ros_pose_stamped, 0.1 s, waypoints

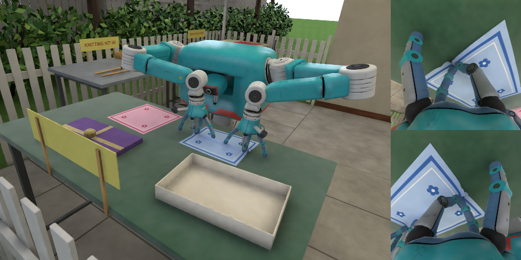R 333 50 820, 0 4 -100, -100 -10 0, 0, tips 0 3 121, 76 0 122, 0 11 121, -75 0 122. L 328 262 819, 0 -5 -100, 99 10 0, 0, tips 0 6 124, 76 0 122, 0 -6 124, -76 0 122. Base. Camera 1113 539 1284, -76 -48 -44, -55 83 5
right_pose: {position: {x: 0.3331, y: 0.0505, z: 0.8195}, orientation: {x: -0.740, y: 0.672, z: 0.016, w: 0.015}}
right_gripper: {position: 0.0000}
right_thumb: {thumb_x: 0.0000, thumb_y: 0.0029, thumb_z: 0.1207}
right_index: {index_x: 0.0763, index_y: 0.0000, index_z: 0.1216}
right_middle: {middle_x: 0.0000, middle_y: 0.0112, middle_z: 0.1206}
right_ring: {ring_x: -0.0754, ring_y: 0.0000, ring_z: 0.1217}
left_pose: {position: {x: 0.3279, y: 0.2620, z: 0.8187}, orientation: {x: 0.671, y: 0.741, z: -0.017, w: 0.017}}
left_gripper: {position: 0.0000}
left_thumb: {thumb_x: 0.0000, thumb_y: 0.0059, thumb_z: 0.1243}
left_index: {index_x: 0.0756, index_y: 0.0000, index_z: 0.1218}
left_middle: {middle_x: 0.0000, middle_y: -0.0057, middle_z: 0.1241}
left_ring: {ring_x: -0.0756, ring_y: 0.0000, ring_z: 0.1218}
base: {forward: 0.0000, left: 0.0000, turn_left: 0.000}

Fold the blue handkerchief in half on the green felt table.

right_pose: {position: {x: 0.3376, y: 0.0510, z: 0.8395}, orientation: {x: -0.740, y: 0.672, z: 0.015, w: 0.014}}
right_thumb: {thumb_x: 0.0000, thumb_y: 0.0009, thumb_z: 0.1237}
right_index: {index_x: 0.0958, index_y: 0.0000, index_z: 0.1089}
right_middle: {middle_x: 0.0000, middle_y: 0.0112, middle_z: 0.1236}
right_ring: {ring_x: -0.0964, ring_y: 0.0000, ring_z: 0.1087}
left_pose: {position: {x: 0.3279, y: 0.2620, z: 0.8407}, orientation: {x: 0.670, y: 0.742, z: -0.017, w: 0.018}}
left_gripper: {position: 0.0004}
left_thumb: {thumb_x: 0.0000, thumb_y: -0.0105, thumb_z: 0.1143}
left_index: {index_x: 0.0756, index_y: 0.0000, index_z: 0.1217}
left_middle: {middle_x: 0.0000, middle_y: 0.0172, middle_z: 0.1083}
left_ring: {ring_x: -0.0756, ring_y: 0.0000, ring_z: 0.1217}
base: {forward: -0.0002, left: 0.0000, turn_left: -0.001}
